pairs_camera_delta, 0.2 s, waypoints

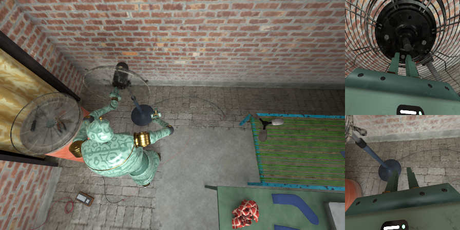R -198 -39 1806, -11 -40 91, 98 -20 3, 24. L -603 -288 1645, 3 -92 39, 68 31 67, 18. Base. Camera 2359, -4 -40 -91

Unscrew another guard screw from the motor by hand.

R: position x=+0 y=-1 z=+0 rotation rx=-0.4 ry=-0.4 rz=-0.1 | L: position x=+0 y=+0 z=+0 rotation rx=+0.6 ry=-25.8 rz=+11.4 | base forward=+0 left=+0 turn_left=+0.0
